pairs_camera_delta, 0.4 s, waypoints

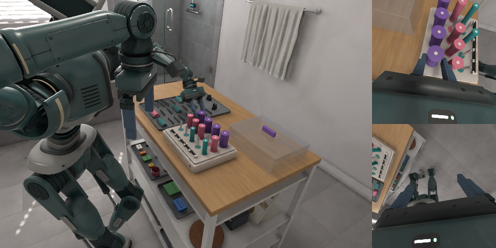R -102 -11 540, -5 84 53, -18 52 -84, 110. L 64 -53 1132, 32 94 -12, -87 24 -44, 36. Base. Camera 662, 5 -84 -53

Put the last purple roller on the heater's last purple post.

R: position x=+0 y=+0 z=+0 | L: position x=-1 y=+4 z=+2 grip=-35 | base forward=+0 left=+0 turn_left=+0.0
